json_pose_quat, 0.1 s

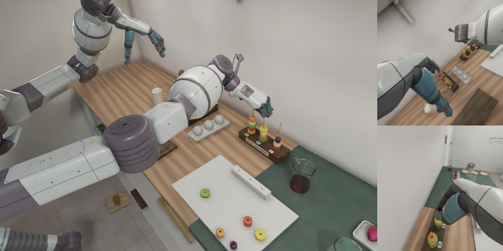R 1063 -11 181, 46 11 -88, 25 -97 0, 3, tips 23 41 153, 24 75 155, 9 55 78. L 688 274 399, 0 0 -100, -100 0 0, 119, tips 22 14 152, 30 -130 154, 6 -130 154. Base. Camera 584 -700 756, 19 78 -60, 94 -32 -11
{"right": {"position": [1.063, -0.011, 0.181], "rotation": [0.029, -0.961, -0.121, -0.245], "gripper": 0.003, "thumb": [0.023, 0.041, 0.153], "index": [0.024, 0.075, 0.155], "middle": [0.009, 0.055, 0.078]}, "left": {"position": [0.688, 0.274, 0.399], "rotation": [0.000, -0.707, 0.707, 0.000], "gripper": 0.119, "thumb": [0.022, 0.014, 0.152], "index": [0.030, -0.130, 0.154], "middle": [0.006, -0.130, 0.154]}, "base": [0.000, 0.000, 0.000]}

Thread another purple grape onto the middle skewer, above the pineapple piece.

{"right": {"position": [1.064, -0.010, 0.175], "rotation": [0.029, -0.962, -0.121, -0.243], "gripper": 0.000, "thumb": [0.025, 0.067, 0.144], "index": [0.028, 0.050, 0.145], "middle": [0.009, 0.056, 0.078]}, "left": {"position": [0.689, 0.274, 0.398]}}
